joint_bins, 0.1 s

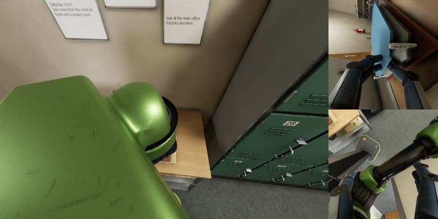R joints 23 82 133 -20 108 18, 236 -243 1355, 1 0 -100, 60 -80 1, 126, tips 0 -75 146, 12 74 147, -12 74 147. L joints 96 42 51 154 89 -99, -163 846 860, -91 3 -40, 40 -2 -91, 0, tips 0 8 145, 12 -9 145, -12 -9 145. Torso joints 548. Base. Head 66 46. Camera 65 76 1555, 28 63 -72, 91 -41 0

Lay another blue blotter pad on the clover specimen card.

128 128 128 128 128 128 255 128 128 128 128 128 128 128 128 128 128 128 129 128 129 128 0 128 132 130 128 125 129 128 125 129 128 128 128 128 128 128
